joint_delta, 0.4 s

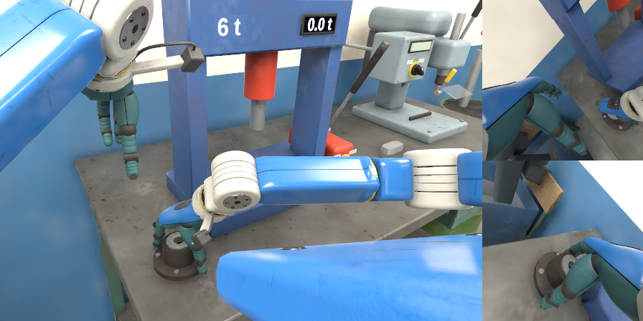R joints 59 15 -63 81 32 -65 47, 589 133 874, 1 1 -100, 87 49 1, 91, tips 16 -5 125, 21 101 126, 4 101 125. L joints 52 58 -25 116 55 -98 50, 576 210 1112, 0 0 -100, -100 0 0, 96, tips 15 12 123, 21 -106 124, 4 -106 125. Torso joints 634. Camera 124 273 1331, 77 -44 -47, -48 -88 4

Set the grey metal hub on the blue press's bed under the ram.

R518540546596497375580485t501534501i499481503m500486500 L499500500503499499502500
